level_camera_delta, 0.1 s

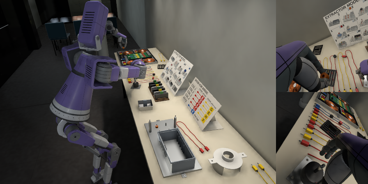R -73 811 1654, 0 100 0, 2 0 100, 70, tips 15 4 125, 23 89 126, 6 90 125, -10 40 66. L -164 515 1745, 0 100 0, -88 0 -48, 4, tips 16 -33 124, 16 -59 126, 6 -45 63, -10 -43 56. Base. Camera 883, -3 49 87, 100 6 0

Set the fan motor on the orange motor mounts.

R500520500500500500499t500500500i500500500m500500500r500500500 L500500500500500500496t501485495i503518493r500500500
